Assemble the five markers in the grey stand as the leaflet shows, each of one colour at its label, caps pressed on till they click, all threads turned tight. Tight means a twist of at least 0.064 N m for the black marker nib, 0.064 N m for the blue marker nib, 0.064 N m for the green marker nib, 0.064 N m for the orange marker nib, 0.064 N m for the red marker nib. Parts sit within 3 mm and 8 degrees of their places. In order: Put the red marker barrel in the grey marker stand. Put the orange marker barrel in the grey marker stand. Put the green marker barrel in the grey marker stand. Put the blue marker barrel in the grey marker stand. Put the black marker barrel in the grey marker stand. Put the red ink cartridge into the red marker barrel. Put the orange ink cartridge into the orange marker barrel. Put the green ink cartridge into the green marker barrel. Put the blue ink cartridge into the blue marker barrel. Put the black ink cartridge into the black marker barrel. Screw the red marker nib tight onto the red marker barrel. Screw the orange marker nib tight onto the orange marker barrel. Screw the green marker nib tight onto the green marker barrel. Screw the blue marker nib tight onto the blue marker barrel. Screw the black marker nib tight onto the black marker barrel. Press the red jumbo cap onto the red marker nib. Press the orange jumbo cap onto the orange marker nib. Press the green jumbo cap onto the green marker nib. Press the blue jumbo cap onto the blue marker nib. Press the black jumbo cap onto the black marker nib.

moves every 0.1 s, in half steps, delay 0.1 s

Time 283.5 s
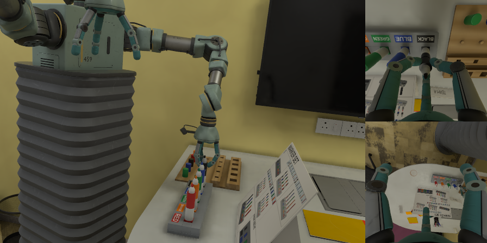C512 R448506448500600500554501584142t500418647i571541647m429541647e392469411 L526603537500600500482500598021t500517646i516491646m483491646e529495588

hold
hold
hold
L498498501500496500500t500495498i493504497m508504497
L498498501500494500500t500499500i499500500m501500500
L498500501500492500500t500501500i501499500m499499500
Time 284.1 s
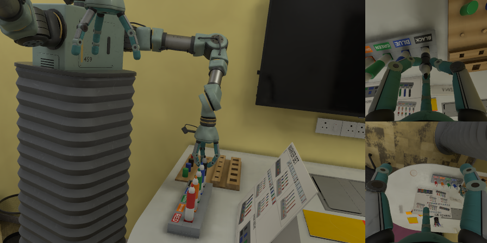C512 R448506448500600500554501584142t500418647i571541647m429541647e392469411 L526603537501600500486500599021t500517646i516491646m483491647e529494587

L499500502500486500500t500503500i502499500m498499500
L499500502500456500500t500504500i503498500m497499500
L499498502500422500500t500504500i503498500m497499500
L498496501499396502500e499536527
L498496501498384501500t500502500
